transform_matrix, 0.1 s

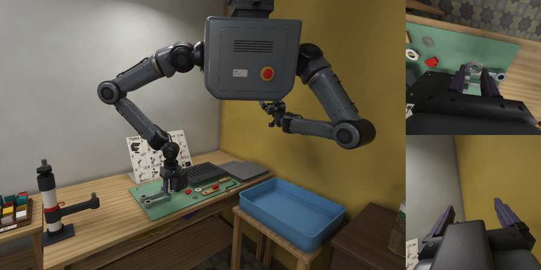R 376 -237 1286, 92 8 39, 6 -100 6, 94. L 100 315 861, 9 6 -99, -57 82 0, 36. Base. Camera -833 189 1394, 96 -3 -26, -3 -100 2
right matrix: -0.393 0.060 0.918 0.376 0.031 -0.996 0.078 -0.237 0.919 0.060 0.389 1.286; gripper: 0.094
left matrix: -0.816 -0.571 0.092 0.100 -0.568 0.821 0.059 0.315 -0.109 -0.004 -0.994 0.861; gripper: 0.036
base: 0.000 0.000 0.000

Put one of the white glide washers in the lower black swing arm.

right matrix: -0.393 0.059 0.918 0.376 0.031 -0.997 0.077 -0.237 0.919 0.059 0.389 1.286
left matrix: -0.819 -0.571 0.065 0.082 -0.569 0.821 0.039 0.364 -0.076 -0.005 -0.997 0.871; gripper: 0.030
